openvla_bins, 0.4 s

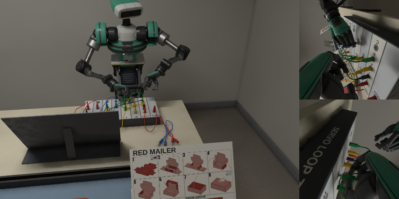R -162 12 1732, 15 82 -55, 99 -13 8, 1, tips 15 35 106, 19 58 108, 7 45 63, -10 44 56, -22 42 50. L 1 -58 1718, -4 93 -35, 100 3 -4, 15, tips 17 -26 106, 17 -68 108, 7 -44 75, -10 -40 66, -21 -39 60. Base. Camera 924, 0 -88 -48

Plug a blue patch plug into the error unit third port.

128 135 131 128 128 128 0 128 129 128 128 127 127 128 128 128 128 128 128 128 128 128 128 128 128 128 128 128 39 128 128 128 128 128 128 128 128 128 128 128 128 128 128 128 128 128 128
